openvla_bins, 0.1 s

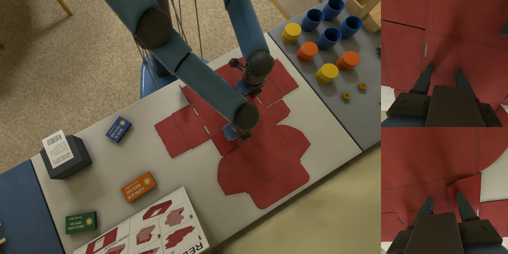R 165 24 795, 9 23 97, -87 50 -4, 56. L 207 -120 845, 3 27 96, -86 49 -11, 56. Base. Camera 804, -3 -26 -96

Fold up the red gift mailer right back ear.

126 124 115 128 127 128 217 128 128 128 128 128 128 152 128 128 128
